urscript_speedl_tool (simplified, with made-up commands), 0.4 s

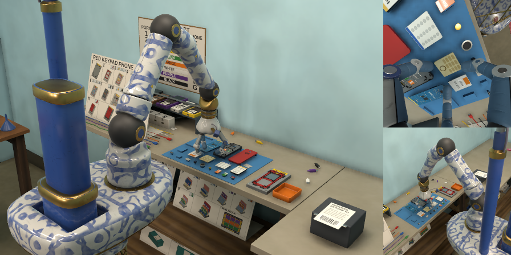R 63 801 1631, 0 100 1, -98 0 22, 55, tips 0 -36 137, 31 18 137, -31 18 137. Base. Camera 838, 0 39 92, 100 0 0

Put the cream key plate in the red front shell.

speedl(in_tool([-0.002, 0.001, 0.023, 0.00, 0.00, 0.00]), a=5)
rq_move(156)
set_thumb([0.000, 0.000, 0.000])
set_index([0.000, 0.000, 0.000])
set_middle([0.000, 0.000, 0.000])
set_base([0.000, 0.000, 0.000])
